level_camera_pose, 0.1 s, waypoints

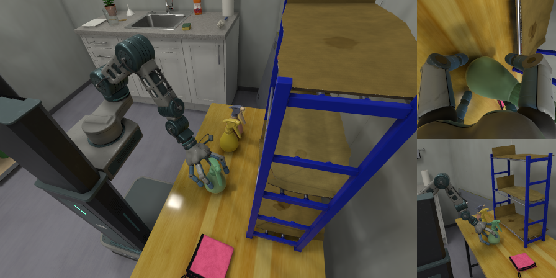R -34 718 455, 50 72 -49, -14 -49 -86, 108, tips 0 -63 157, 64 0 158, 0 64 158, -64 0 158. Camera 771, -5 73 68, 100 7 0
R491680364550572451486451414108t500500500i500500500m500500500r500500500

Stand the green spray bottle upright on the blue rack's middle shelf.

R492681363549571450485451414106t500502500i498500500m500498500r503500500
